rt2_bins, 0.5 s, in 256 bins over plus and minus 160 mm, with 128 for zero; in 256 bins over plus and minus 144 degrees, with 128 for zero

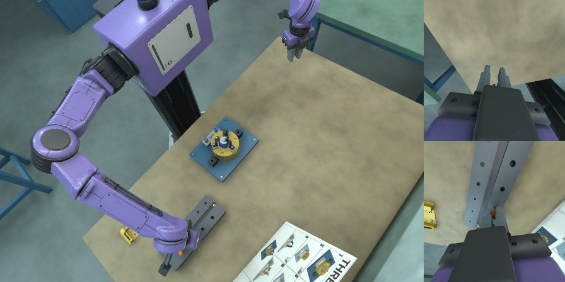R 537 -439 66, 0 -1 -100, 87 49 0, 11. L 402 309 131, 0 0 -100, -46 -89 0, 20. Base. Camera 715 -342 898, -38 22 -90, 74 66 -15

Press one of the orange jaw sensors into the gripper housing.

0 96 189 167 128 128 120 255 128 128 128 128 128 128 200 128 128 128
